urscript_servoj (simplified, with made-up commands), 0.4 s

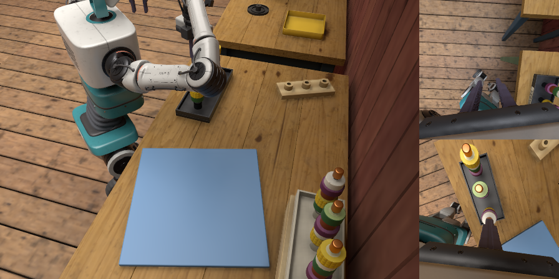R joints 129 62 -88 125 -53 108 -124, 291 -247 207, 1 0 -100, 23 -97 0, 0. L joints 140 51 -94 121 -45 102 -54, 281 194 239, 1 0 -100, 79 -62 1, 40. Torso joints 381. Base. Camera -195 -1095 870, 37 57 -73, 84 -54 0
right: servoj([2.2450, 1.0900, -1.5273, 2.1826, -0.9307, 1.8822, -2.1656])
right: rq_move(255)
left: servoj([2.4369, 0.8821, -1.6377, 2.1080, -0.7915, 1.7887, -0.9406])
left: rq_move(175)
set_torso([0.381])
set_base([0.000, 0.000, 0.0000])

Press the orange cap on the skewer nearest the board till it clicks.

right: servoj([2.2407, 1.0827, -1.5230, 2.1731, -0.9232, 1.8929, -2.1653])
left: servoj([2.4392, 0.8798, -1.6363, 2.1021, -0.7884, 1.7930, -0.9414])
set_torso([0.379])
set_base([0.000, 0.000, -0.0001])
